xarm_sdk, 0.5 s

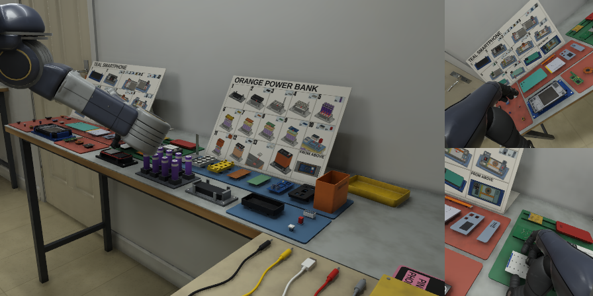R 466 -11 10, 0 39 -92, 100 0 0, 27, tips 16 18 107, 16 75 107, 6 43 74, -10 40 66, -21 39 60. L 268 393 236, 0 0 -100, -100 0 0, 96, tips 15 12 123, 21 -106 124, 4 -106 125, -13 -107 122, -28 -104 102. Base. Camera -256 -1059 385, 74 61 -29, 64 -76 3
right.set_servo_cartesian([466.1, -10.6, 9.6, -179.9, -23.0, 90.1])
right.set_gripper_position(236)
right.move_thumb(16.4, 17.5, 106.6)
right.move_index(16.3, 75.4, 107.2)
right.move_middle(6.4, 43.1, 74.0)
right.move_ring(-9.6, 40.2, 65.9)
right.move_little(-21.3, 39.1, 59.6)
left.set_servo_cartesian([267.7, 392.8, 236.0, 179.9, -0.1, -90.0])
left.set_gripper_position(850)
left.move_thumb(15.0, 12.0, 123.1)
left.move_index(21.1, -105.7, 124.2)
left.move_middle(4.0, -106.2, 125.3)
left.move_ring(-12.6, -106.9, 121.5)
left.move_little(-28.2, -104.4, 102.2)
base.move(0.0, 0.0, 0.0)

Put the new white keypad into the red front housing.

right.set_servo_cartesian([466.2, -10.6, 9.7, -179.9, -23.0, 90.1])
right.set_gripper_position(188)
right.move_thumb(16.3, 21.4, 105.9)
right.move_index(17.4, 69.2, 106.5)
right.move_middle(6.4, 43.1, 73.6)
right.move_ring(-9.7, 40.5, 65.3)
right.move_little(-21.0, 39.0, 59.2)
left.set_servo_cartesian([267.7, 392.9, 236.0, 179.9, -0.1, -90.0])
base.move(0.0, -0.2, 0.0)
